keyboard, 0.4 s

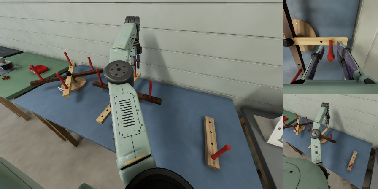R -46 334 650, 0 100 0, 37 0 93, 38. Base. Head 23 42. Camera 503, 0 67 74, 100 0 0

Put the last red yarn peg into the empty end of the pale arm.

> d7 r55 s10 e2
